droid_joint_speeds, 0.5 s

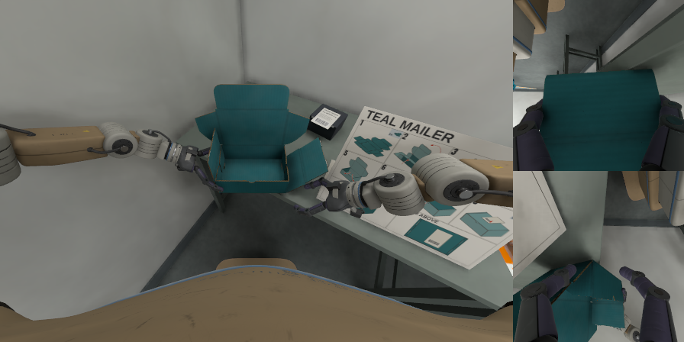R joints 74 59 -102 135 -31 -27 -6, 326 -145 50, 33 57 -75, -86 52 1, 65, tips 0 -42 146, 0 40 147. L joints 80 40 -114 82 -14 34 -35, 437 114 42, 2 -84 -55, 100 0 2, 126, tips 0 87 137, 0 -79 141. Torso joints 519. Base. Head 0 55. Camera 91 -1 527, 57 0 -82, 0 -100 0

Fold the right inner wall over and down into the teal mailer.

[0.47, -0.15, 0.05, -0.22, -0.42, 0.66, 0.06, 0.63, 0.000, 0.013, 0.000, 0.000, 0.004, 0.002, 0.00, 0.00, 0.00, 0.00, 0.00, 0.00, 0.00, 0.00, 0.000, 0.000, 0.000, 0.000, 0.000, 0.000, 0.001, 0.000, 0.000, 0.000, 0.00, 0.00]
